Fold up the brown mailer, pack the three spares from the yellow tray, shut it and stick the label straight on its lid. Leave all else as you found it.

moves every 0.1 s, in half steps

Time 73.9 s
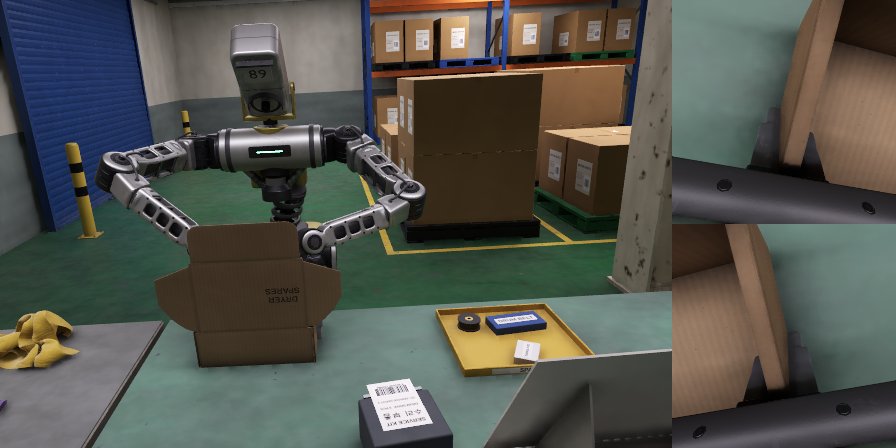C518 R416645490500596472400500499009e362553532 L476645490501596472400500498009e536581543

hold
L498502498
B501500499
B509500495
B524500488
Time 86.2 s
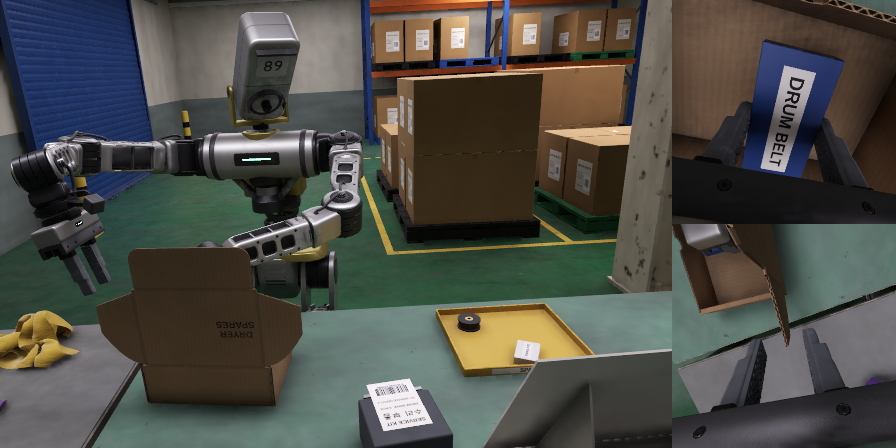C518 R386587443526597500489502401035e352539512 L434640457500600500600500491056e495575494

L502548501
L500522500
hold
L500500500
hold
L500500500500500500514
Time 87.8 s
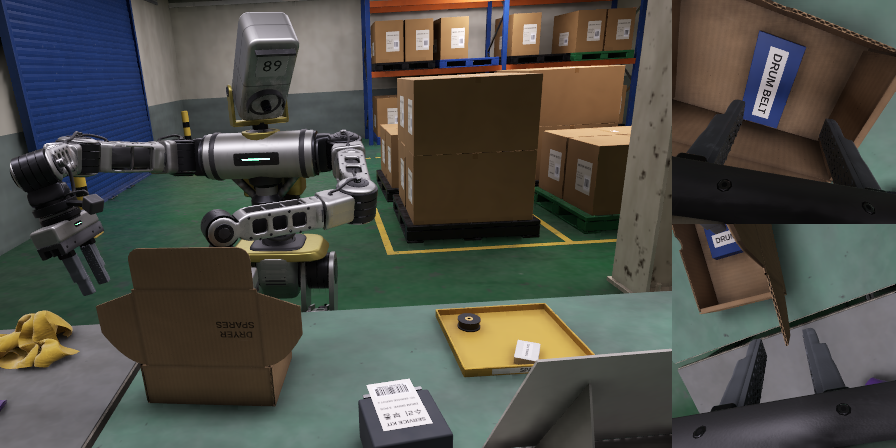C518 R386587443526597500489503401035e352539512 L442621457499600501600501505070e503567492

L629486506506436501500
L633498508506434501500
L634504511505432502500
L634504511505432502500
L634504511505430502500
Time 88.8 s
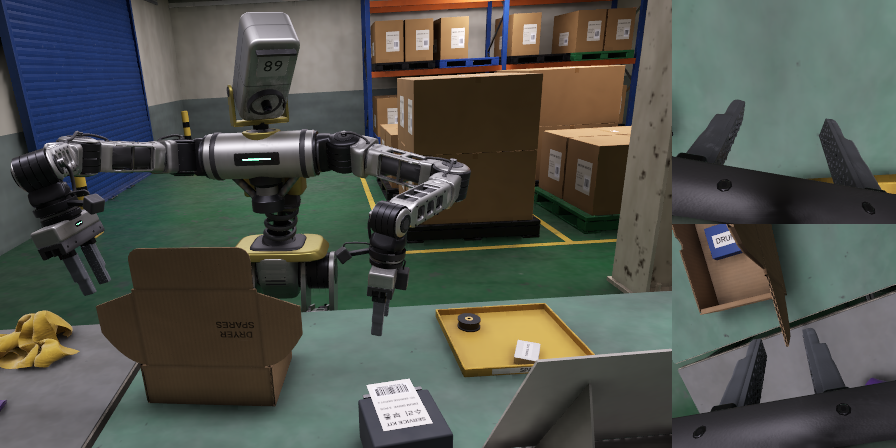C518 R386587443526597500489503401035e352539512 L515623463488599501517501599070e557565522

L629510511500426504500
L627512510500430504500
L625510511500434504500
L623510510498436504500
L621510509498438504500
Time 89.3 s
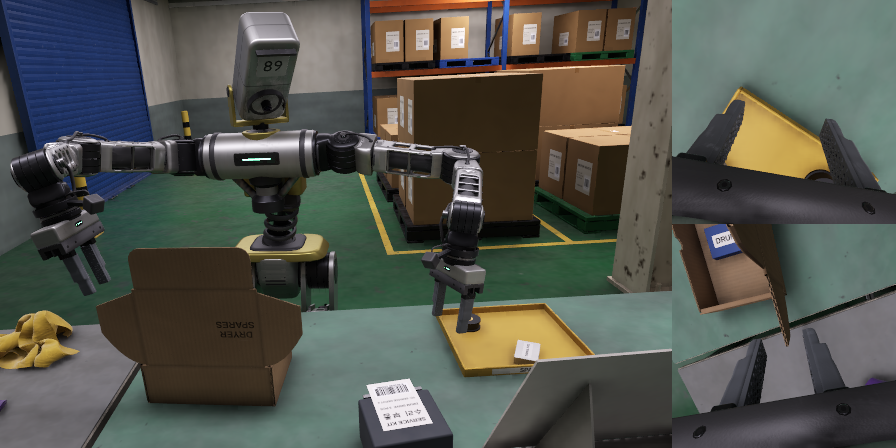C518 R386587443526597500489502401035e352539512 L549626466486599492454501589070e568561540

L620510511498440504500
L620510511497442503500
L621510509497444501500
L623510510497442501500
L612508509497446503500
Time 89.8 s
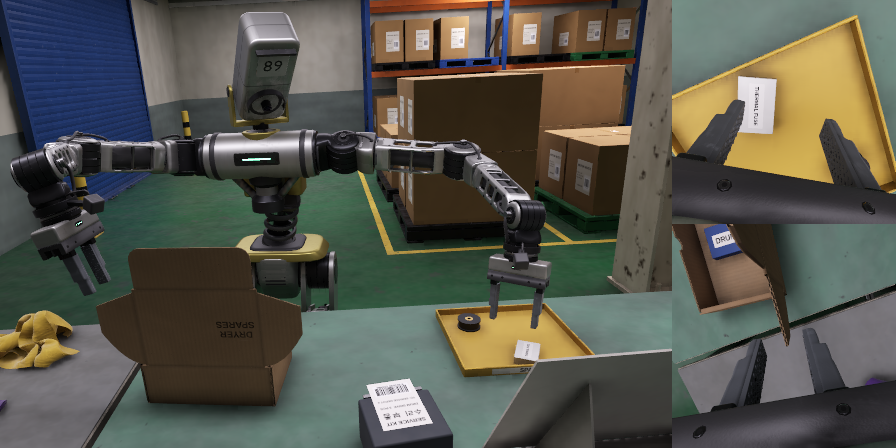C518 R386587443526597500489502401035e352539512 L583628469490598483414500551070e570558546

L569504507497468501500
L523502502500490500500
hold
hold
L496530494500498500496
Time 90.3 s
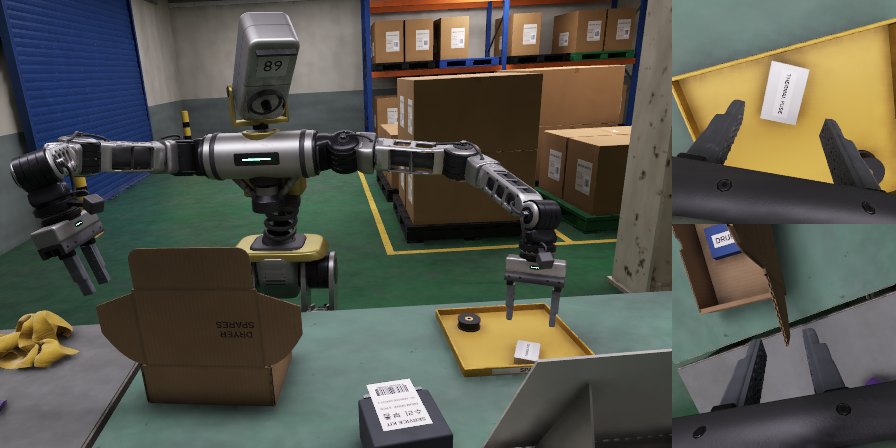C518 R386587443526597500489502401035e352539512 L588629469491598481409500542067e570559546

L495560487
L493564486500498500500
L496550489
L497542492
L496536494
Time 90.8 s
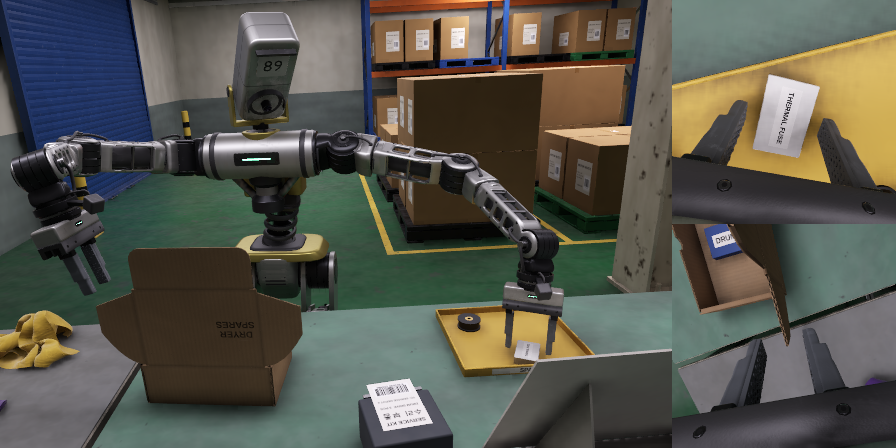C518 R386587443526597500489502401035e352539512 L587644466491598481409499541066e567565540

L497522497
hold
hold
hold
hold
L500500500500500500497
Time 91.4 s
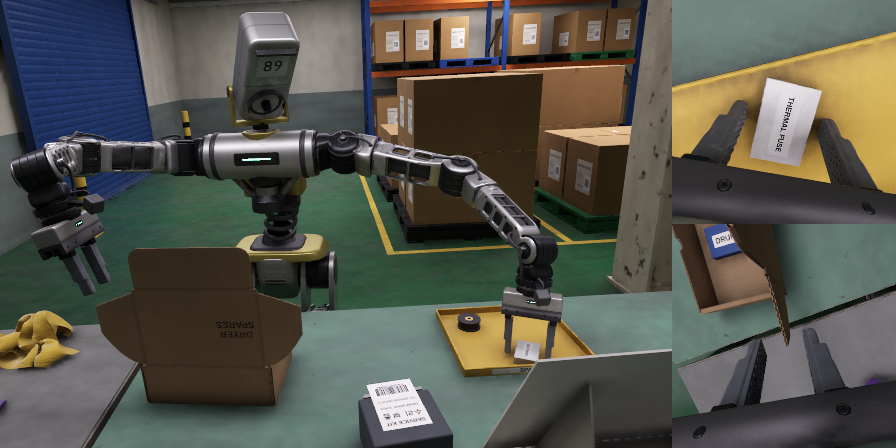C518 R386587443526597500489502401035e352539512 L587646466491598481409500541064e567567539

L500500500500500500496
L500500500500500500497
hold
L500500500500500500497
hold
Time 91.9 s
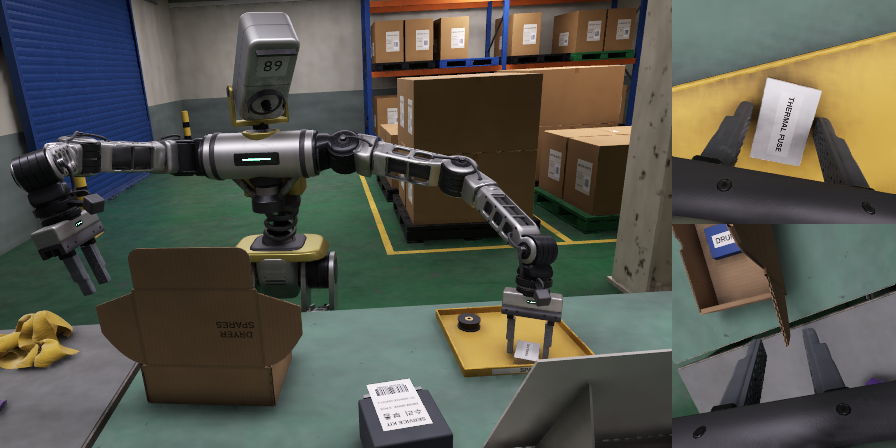C518 R386587443526597500489502401035e352539512 L587646466491598481409500541057e567567539

L500500500500500500497
hold
L500500500500500500497
hold
L500500500500500500497
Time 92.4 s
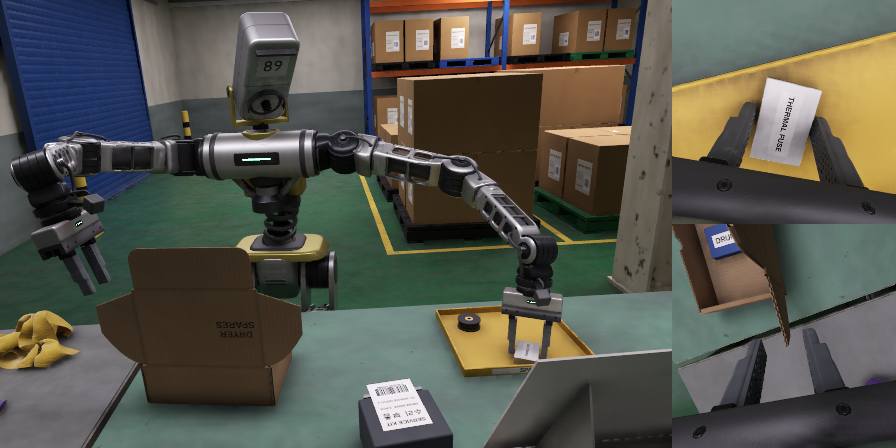C518 R386587443526597500489502401035e352539512 L587646466491598481409500541048e567567539

hold
L500500500500500500497
hold
L500500500500500500497
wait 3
L500478500
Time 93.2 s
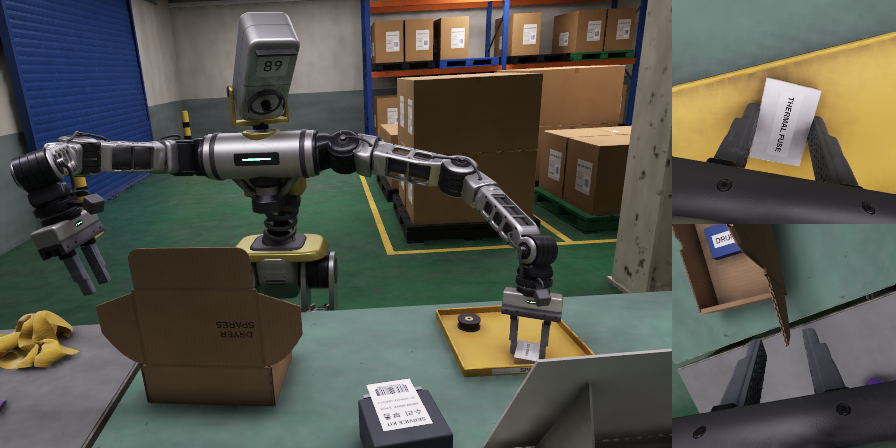C518 R386587443526597500489502401035e352539512 L587646466491598481409500541044e567567539

L498440499
L475420497501508498500
L432428495503522497500
L397444495504532495500
L378458493506536496500
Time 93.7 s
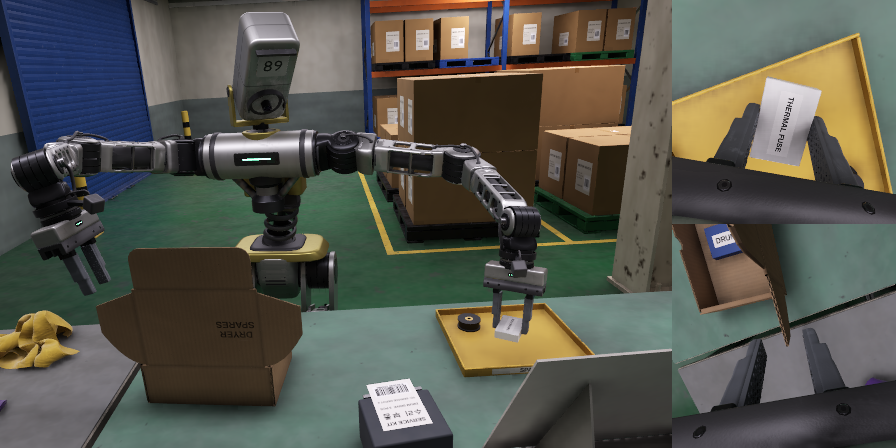C518 R386587443526597500489503401035e352539512 L574629465491598484416501554044e569560544

L372464492506538496500e496494485
L367468492505540498500
L369470493505540498500
R500500500 L367476492506542496500
L368482490504542495500
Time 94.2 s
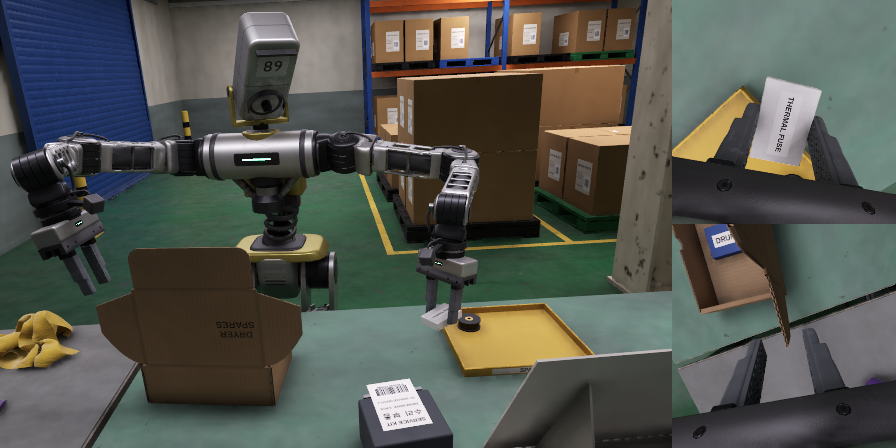C518 R386587443526597500489502401035e352539512 L538620463491599493441500581044e566561535

L368488490502540495500
L367494492502540495500
L365498491502542495500e445512424
L367500492502540495500
L371500494502536495500
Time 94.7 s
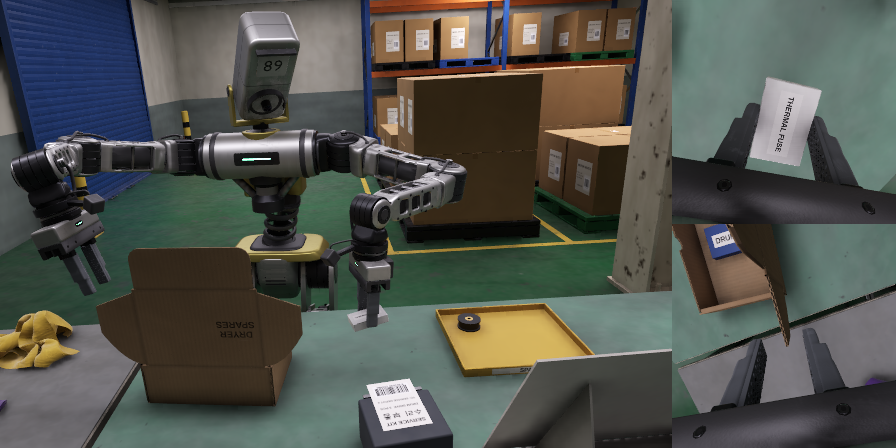C518 R386587443526597500489502401035e352539512 L501619461495600498477501597044e552565516

L376500496502530495500
L380500498502526496500
L383500501501520498500
L387500506501514498500
L391500507498510499500
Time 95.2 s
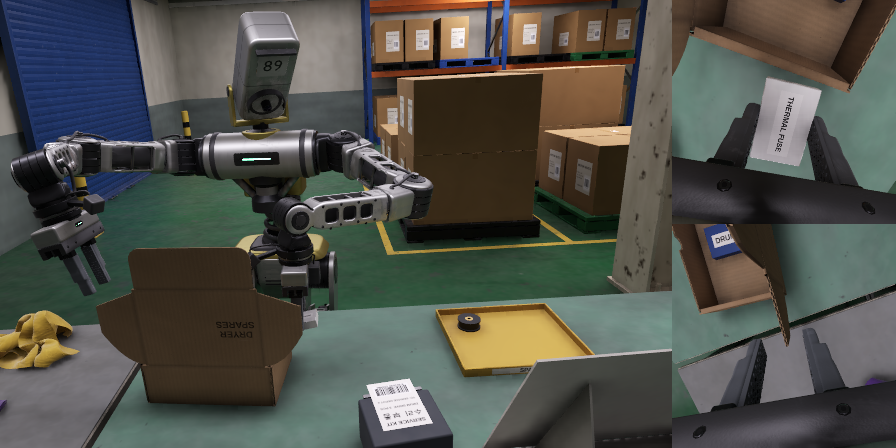C518 R386587443526597500489502401035e352539512 L469619461498600501499499600044e530568500

L393500508498508499500
L393500508500506500500
L393500508500506500500
L393500508500506500500
L393498508500506500500
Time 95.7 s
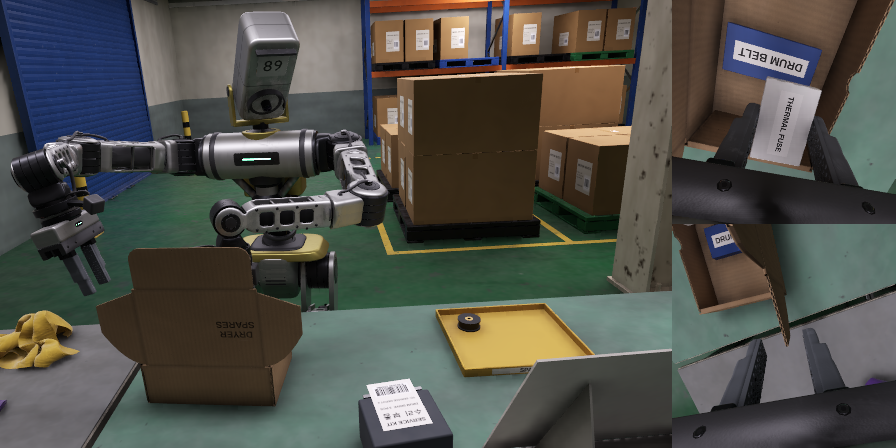C518 R386587443526597500489502401035e352539512 L439619463499600501505499600044e505568493

L395502509498504499500
L399512509498504499500
L422536506500504500500
L461570504499504502500
L488592501
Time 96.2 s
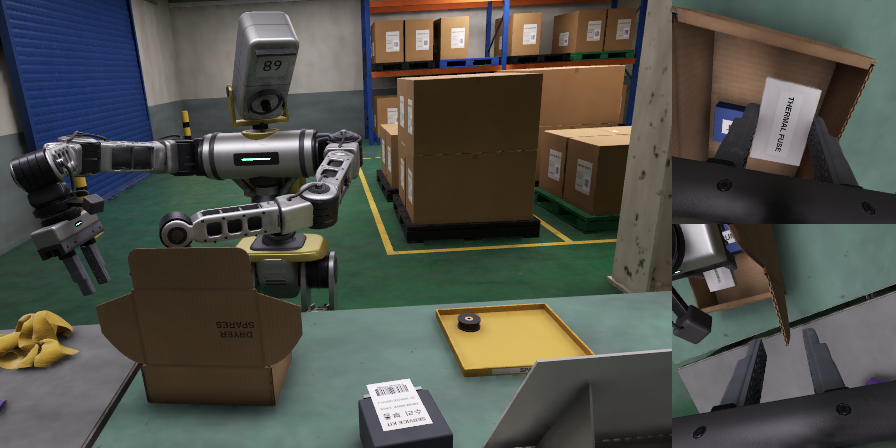C518 R386587443526597500489502401035e352539512 L417627465500600501509499600044e482570495

L500596500
L500582500
L501562498
L501538498
L500516500500500500496
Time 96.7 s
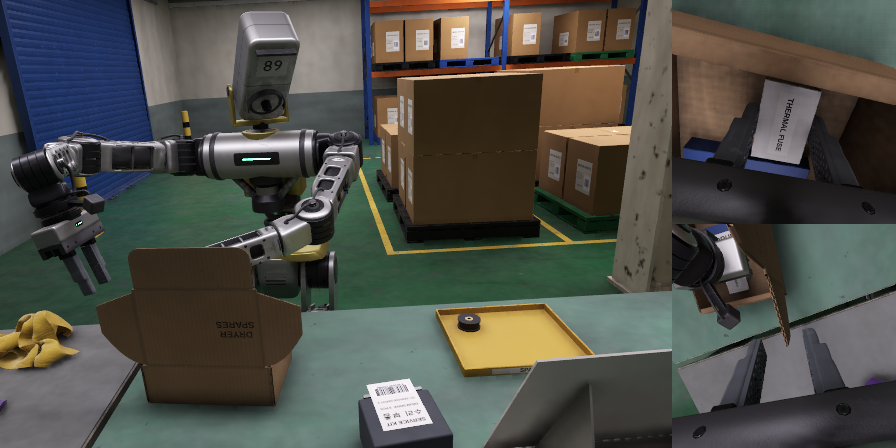C518 R386587443526597500489502401035e352539512 L417646465499600500510500600045e480578498

L502508501500500500508
hold
hold
hold
hold
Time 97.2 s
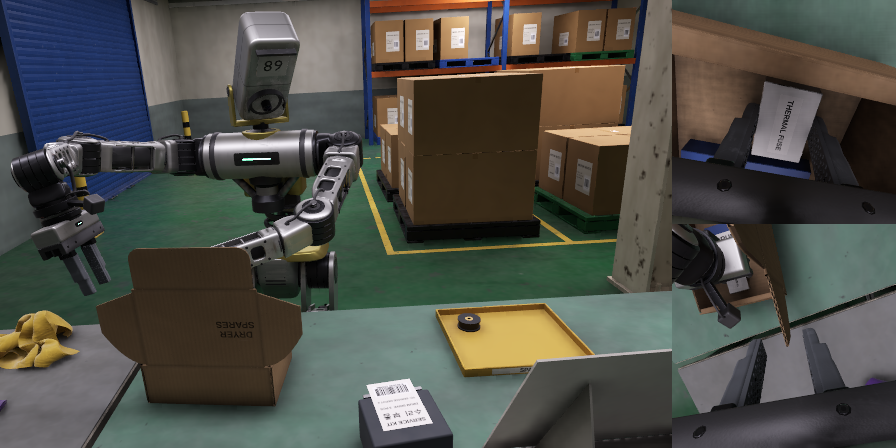C518 R386587443526597500489502401035e352539512 L417646465499600500510500600045e480579498

L499502502501500498510
hold
hold
hold
R500500500 L501476498
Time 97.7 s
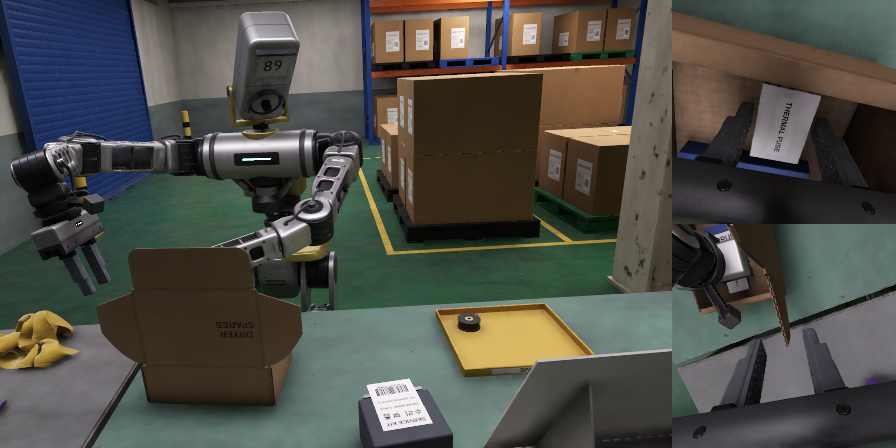C518 R386587443526597500489502401035e352539512 L417647465500600500510500600055e479579498

L501432498
L503398499
L506390501
L534412498
L582448494
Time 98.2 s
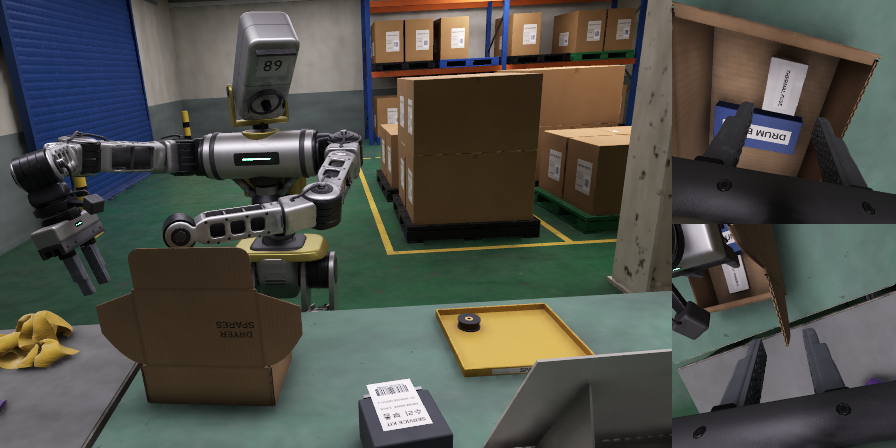C518 R386587443526597500489502401035e352539512 L420623465500600500510500600055e486568494

L620476489
L633494488
L635500489e620510515
L637502490501502498500
L636504492
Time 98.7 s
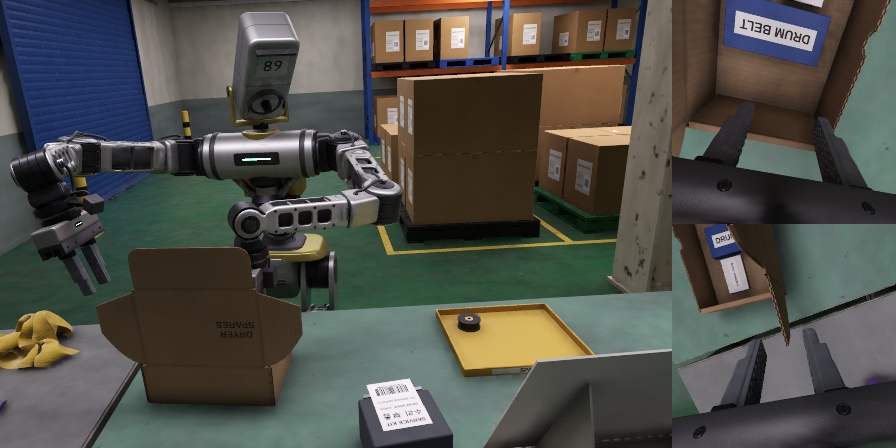C518 R386587443526597500489503401035e352539512 L455620462500600499510501599055e518568495

L636504496
L634504504502502501500
L633506517
L632508529
L626510542
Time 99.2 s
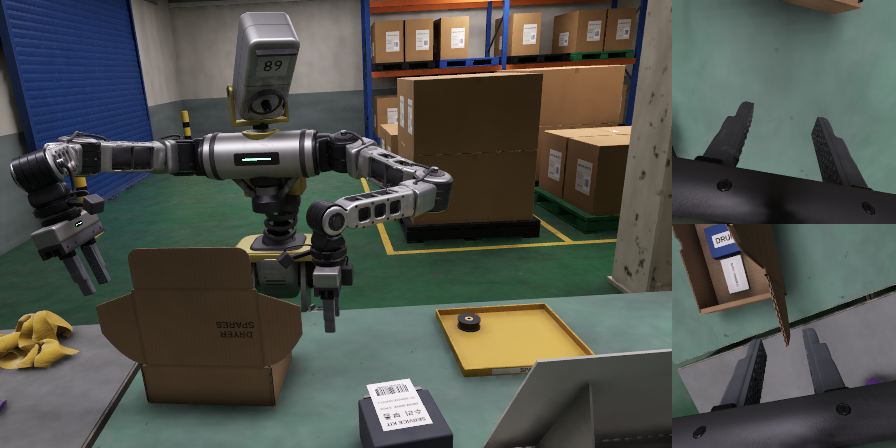C518 R386587443526597500489503401035e352539512 L491621465499600500511500599055e547567511

L623510549501502498500
L620512555
L617512556
L615512557500502500500
L613512556
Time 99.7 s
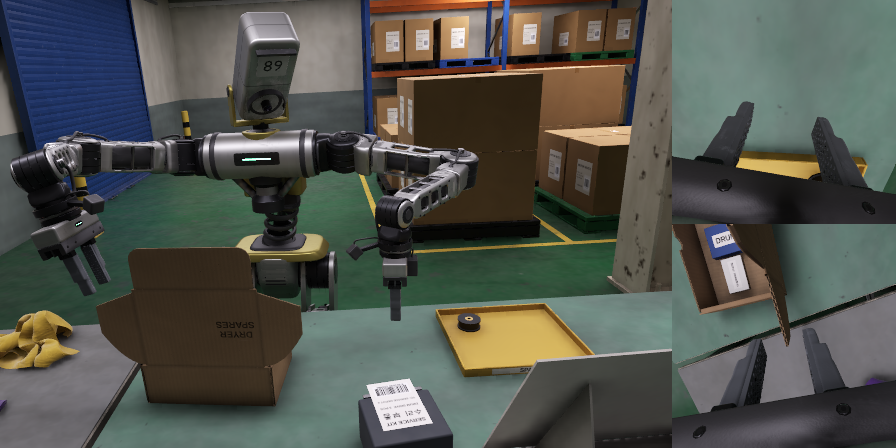C518 R386587443526597500489503401035e352539512 L524625479500600500513500599055e567561537

L612512553
L610510553
L608510552502502501500
L610512553
L610512553501502498500
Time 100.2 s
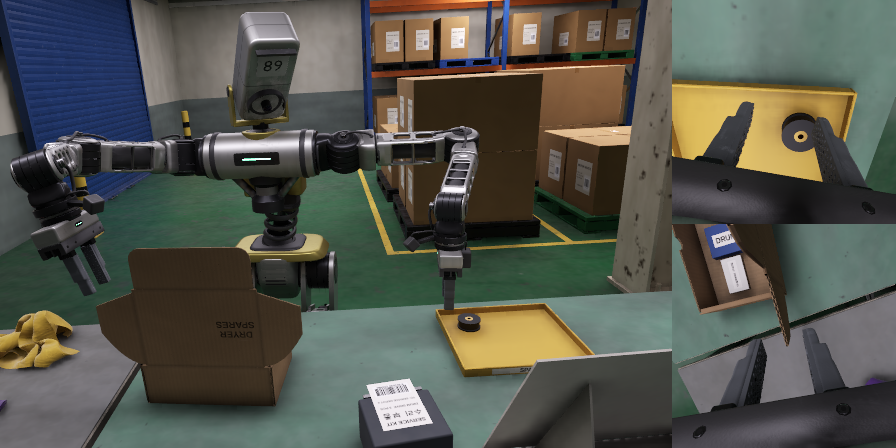C518 R386587443526597500489503401035e352539512 L554628494499600500514500599055e573551560

L583508540e502482545
L539504520
hold
hold
hold
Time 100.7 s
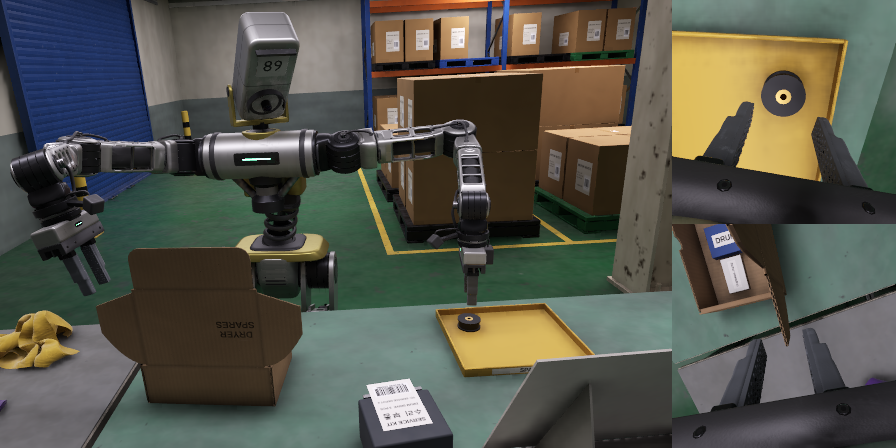C518 R386587443526597500489503401035e352539512 L565629499500600500515500599055e573548566

hold
L500532500500500500520
L500562500
L500562500
L501548498
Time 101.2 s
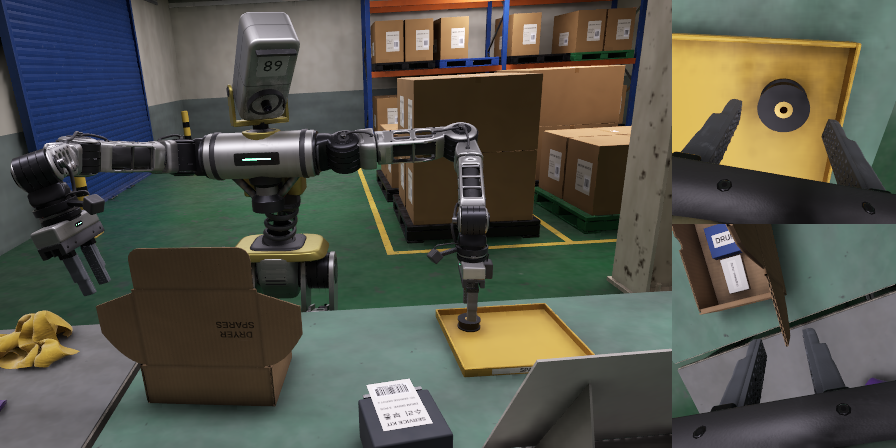C518 R386587443526597500489503401035e352539512 L565639499500600500515500599075e573550562

L500542500
L500538500
L500524500
hold
hold
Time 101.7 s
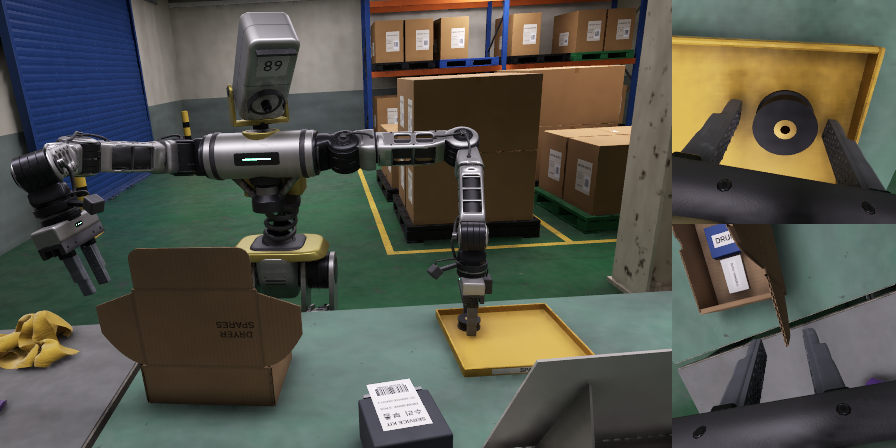C518 R386587443526597500489502401035e352539512 L566646499500600500515500599075e573552559

hold
hold
L500500500500500500460
L500500500500500500460
L500500500500500500460
L499500502500500500490
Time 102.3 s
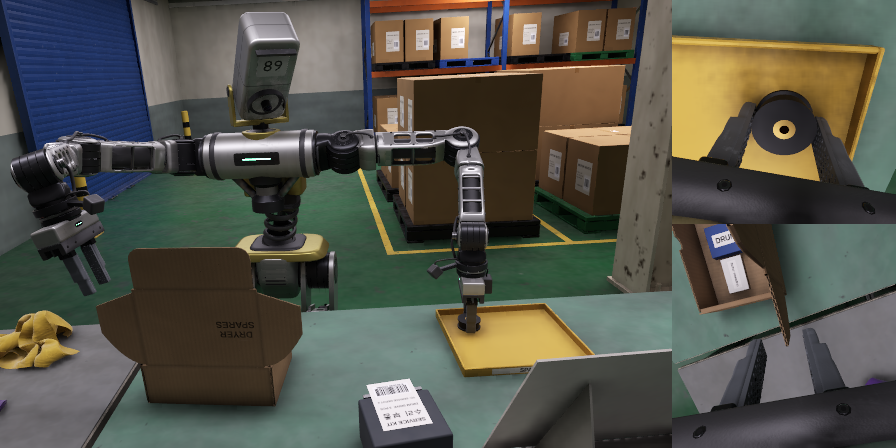C518 R386587443526597500489503401035e352539512 L565646499500600500515500599051e573552559

L499500502500500500490
L500500500500500500490
L500492500
L498460499
L492426494
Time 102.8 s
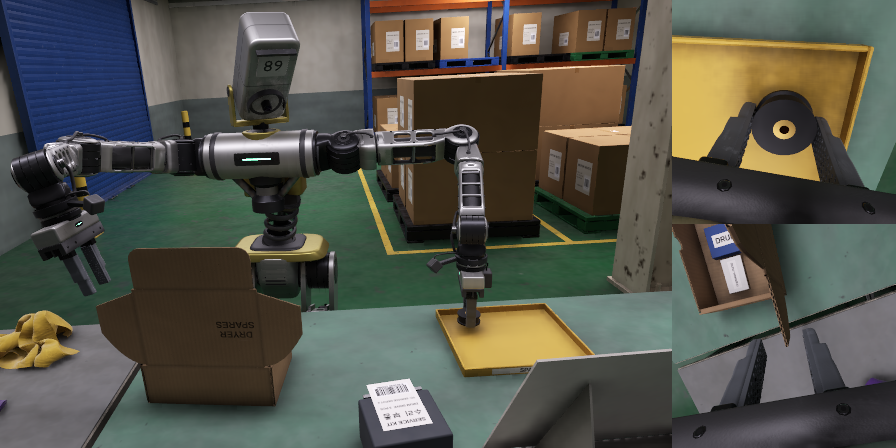C518 R386587443526597500489503401035e352539512 L565640499500600500515500599051e573551561

L457420478
L421432462500498500500
L398448449
L386460446502498501500
L381466443
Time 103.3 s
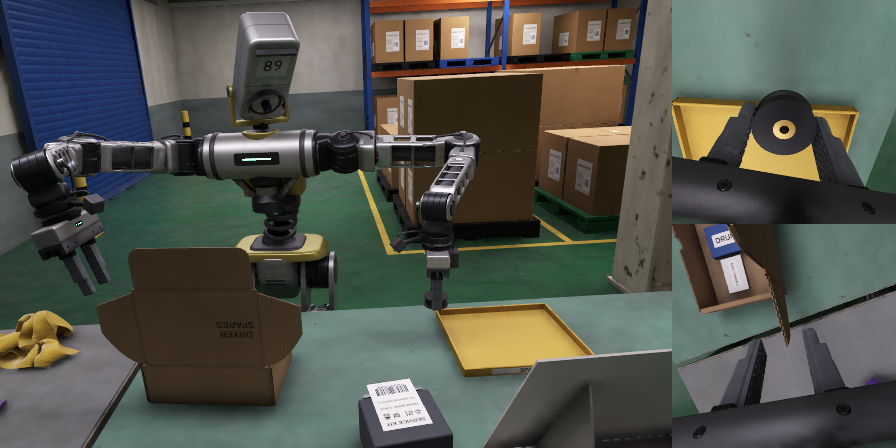C518 R386587443526597500489502401035e352539512 L541625487500600501513499599051e572554553

L380470441500498500500
L380478441e463530397
L377484442499498502500
L377490442
L377496442500498500500
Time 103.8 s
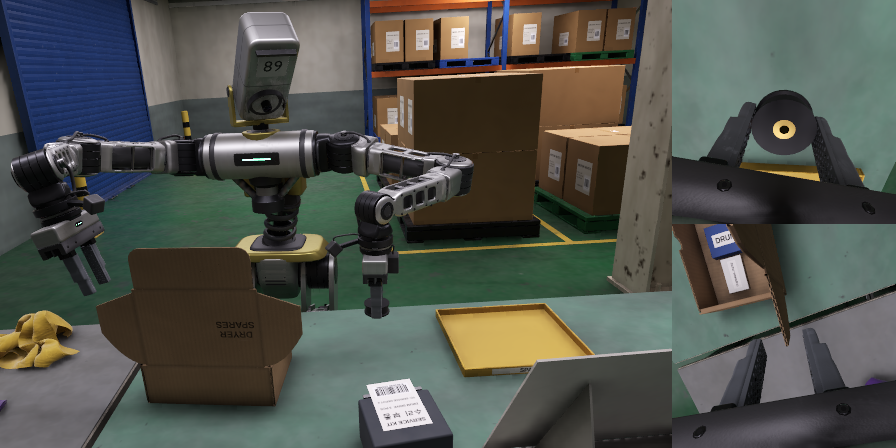C518 R386587443526597500489502401035e352539512 L507620471500600501512499599051e560563525

L378498444498498499500
L379502451497498501500
L381502463
L382500475500498500500
L385500487
